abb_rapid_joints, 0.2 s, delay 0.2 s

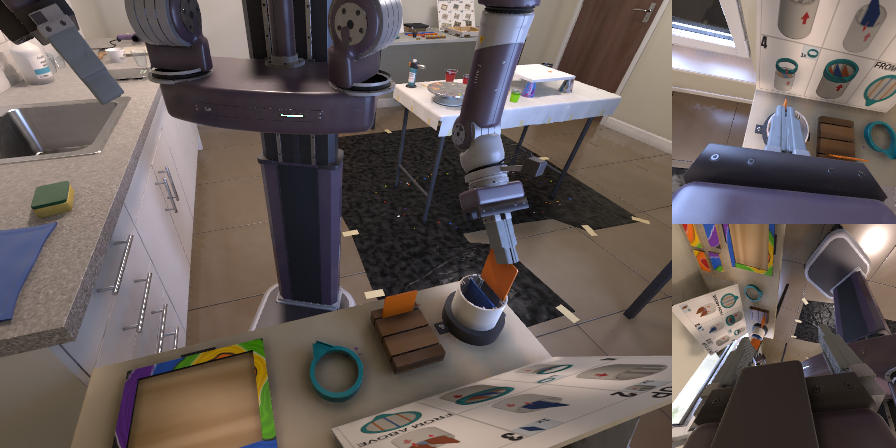R joints 4 9 -5 130 31 53 20, 346 -116 430, -2 41 -91, -69 -66 -29, 94. L joints 69 11 80 88 137 44 1, 285 472 172, 63 31 -71, 44 -90 0, 1. Torso joints 860. Base. Camera 733 248 567, -77 -12 -63, -16 99 1
T_ROB_R: MoveAbsJ [3.9,8.8,-4.9,129.7,30.6,53.3,19.6], vmax, fine, tool0;
T_ROB_R: g_MoveTo 94.0;
T_ROB_L: MoveAbsJ [68.6,11.3,79.7,88.2,137.0,44.4,0.5], vmax, fine, tool0;
T_ROB_L: g_MoveTo 1.1;
Set_torso [859.9];
Set_base [0.0,0.0,0.0];

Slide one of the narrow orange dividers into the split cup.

T_ROB_R: MoveAbsJ [3.8,8.8,-4.9,129.7,30.5,53.2,19.6], vmax, fine, tool0;
T_ROB_L: MoveAbsJ [68.7,12.7,80.1,86.7,137.5,44.6,0.0], vmax, fine, tool0;
T_ROB_L: g_MoveTo 0.0;
Set_base [-0.1,-0.1,0.0];
